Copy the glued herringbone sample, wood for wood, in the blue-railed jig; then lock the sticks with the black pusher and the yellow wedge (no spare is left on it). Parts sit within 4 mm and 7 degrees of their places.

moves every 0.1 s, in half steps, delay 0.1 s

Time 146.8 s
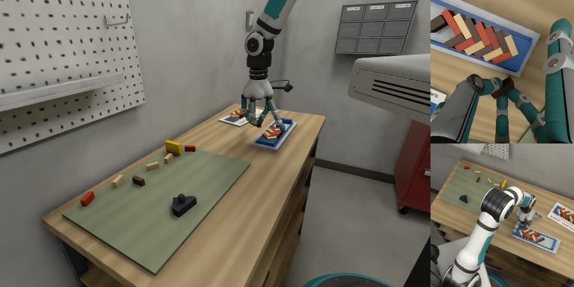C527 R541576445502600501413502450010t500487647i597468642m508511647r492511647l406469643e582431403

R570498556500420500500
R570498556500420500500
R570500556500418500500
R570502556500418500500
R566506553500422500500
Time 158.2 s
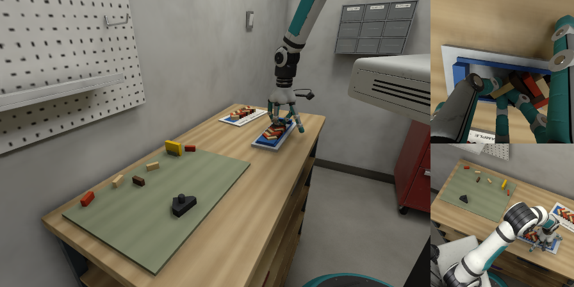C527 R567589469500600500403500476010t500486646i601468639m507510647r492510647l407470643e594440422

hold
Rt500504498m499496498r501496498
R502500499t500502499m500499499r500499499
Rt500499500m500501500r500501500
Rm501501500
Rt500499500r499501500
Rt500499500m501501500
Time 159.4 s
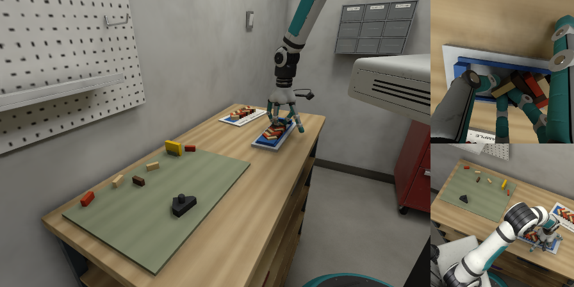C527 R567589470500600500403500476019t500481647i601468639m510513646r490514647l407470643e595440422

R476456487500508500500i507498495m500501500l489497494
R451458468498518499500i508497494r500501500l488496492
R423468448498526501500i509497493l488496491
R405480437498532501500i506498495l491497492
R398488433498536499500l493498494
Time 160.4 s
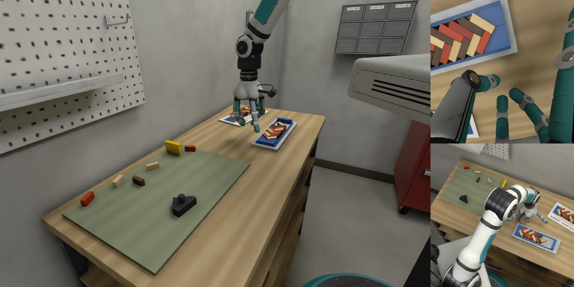C527 R528578446500600497402501522022t500481647i612463630m511515646r489516647l388464629e578437405

R396498432498536501500l499500500
R398498433498536501500
R398498431497536503500
R398496433497536503500
R398498433497536503500
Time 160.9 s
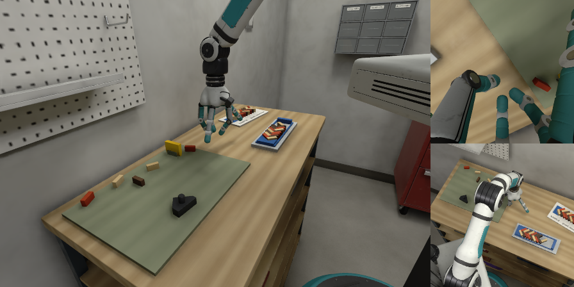C527 R499578428498600496415501553022t500481647i613463629m511515646r489516647l387463629e565444395

R398498433499538504500
R398502433499536504500
R400504434499536504500
R407510438497534503500
R420516445499528504500
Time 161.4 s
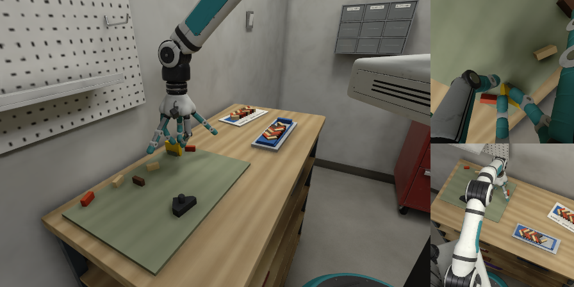C527 R471579410495600496438500579022t500481647i613463629m511515646r489516647l387463629e553457386

R444526462499520502500
R467528477499512502500
R486518490
hold
hold
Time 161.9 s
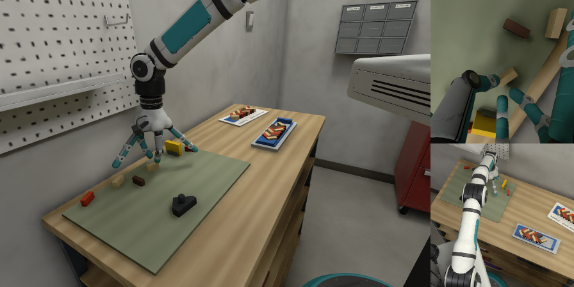C527 R457585401493600496452500588022t500481647i613463629m511515646r489516647l387463629e547472381

hold
R493516494t500502500m499499500r501498500
R484532490500498500500t500505500m497496500r503496500
R488530491500496500500t500505500r503496500
R495514495t500506500m497496500r503495500
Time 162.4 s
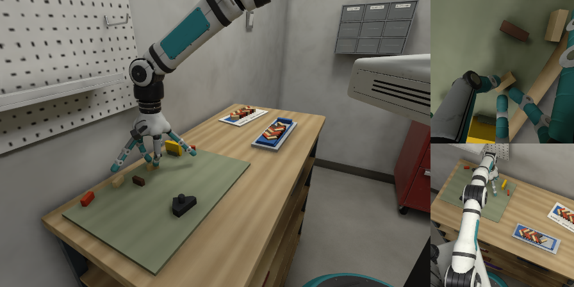C527 R455589400493600496452500588018t500483647i613463629m510514647r490514647l387463629e546477380

Rt500506500m497496500r503495500
Rt500502499m500499499r501498499
Rt500505496i498501502m498496497r502496497l502500501
Rt500506495i494502505m498495496r503495496l505501505
R502490499t500507496m497495498l506502505
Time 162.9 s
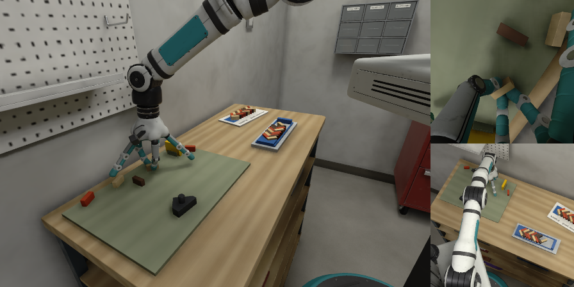C527 R454591400493600496451500587011t500487647i613464629m508512647r492511647l388464630e546480380

R502480499i494502505m498496498l506502505
R502468499i494502505l506502505
R506460502500498500500i494502505l506502505
R524450513500486500500i494502504l506502504
R548448528500470500500i495502504l505502503
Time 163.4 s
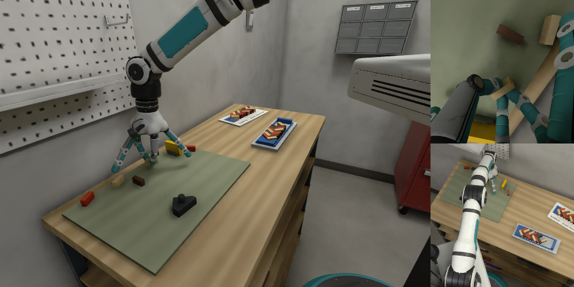C527 R454586400493600496450500587010t500487647i603467637m508511646r493511647l396466637e547475380

R575456545502452501500
R596470557502436499500i497501502l505502503
R606482562501430496500i501499499m498495498l505502503
R607490564501428496500
R607496564502428499500i500500499
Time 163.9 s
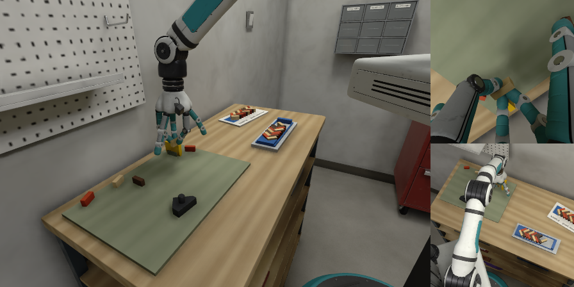C527 R474576412495600494416499554010t500487647i598468641m508511646r493511647l404469642e555454387

R607498564502428499500
R607498564502428499500i497501501r502495498
R607498564502428499500i495501503
R607498564504426499500
R605498564504426499500
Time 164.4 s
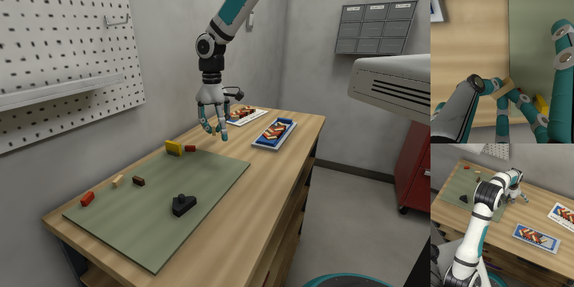C527 R503576430500600494401499490010t500487647i596469641m508511647r493511647l406470643e567443397

R606498562502428499500
R607498562502428501500
R607498562502428501500
R607498564504428501500
R607498564504426501500
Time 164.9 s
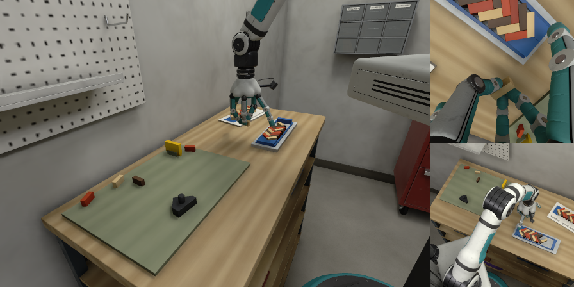C527 R532576448502600497430499429010t500487647i593469643m508511647r493511647l406470643e580435406

R607498564502426501500
R607502562502428501500
R606504562501430502500
R596510557501434502500
R584516550502442501500m499495497r501494497
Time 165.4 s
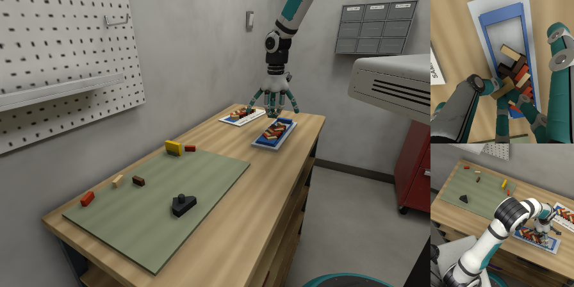C527 R560577466500600499490499401010t500487647i593469643m508511647r493511647l406470643e594433415

R563524536502458501500
R540526521500474500500
R518516509501486498500
R506504502
hold
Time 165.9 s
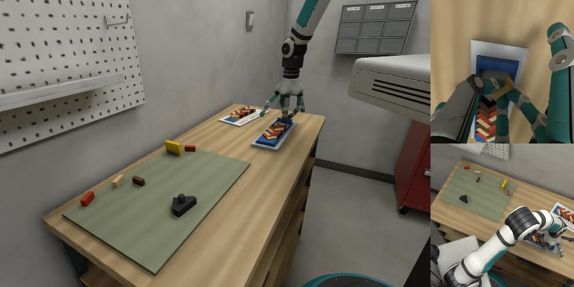C527 R574583475500600499524499403010t500487647i593469643m508511646r492510647l406470643e600437422

hold
R501514498
R499530496
R497530495
R498520493
